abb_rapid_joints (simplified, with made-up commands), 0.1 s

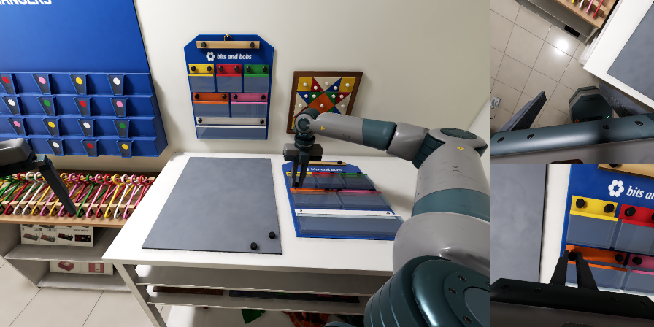R joints 94 79 -95 100 -90 89 57, 511 -571 849, 0 0 -100, -60 -80 0, 18. L joints 108 33 -90 96 106 -98 64, 608 156 1018, 0 0 -100, 0 -100 0, 128. Torso joints 595. Base. Head -35 33. Camera 128 -53 1341, 69 -48 -55, -57 -82 0
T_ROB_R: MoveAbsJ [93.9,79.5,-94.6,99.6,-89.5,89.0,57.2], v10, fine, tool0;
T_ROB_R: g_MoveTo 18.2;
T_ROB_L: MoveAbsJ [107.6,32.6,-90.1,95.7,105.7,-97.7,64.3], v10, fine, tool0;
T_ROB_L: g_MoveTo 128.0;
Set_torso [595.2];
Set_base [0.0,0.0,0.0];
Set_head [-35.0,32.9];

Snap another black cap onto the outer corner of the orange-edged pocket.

T_ROB_R: MoveAbsJ [92.3,79.2,-95.2,99.2,-90.1,87.0,57.0], v80, fine, tool0;
T_ROB_R: g_MoveTo 0.0;
Set_base [-0.1,0.0,0.0];
Set_head [-34.9,33.0];
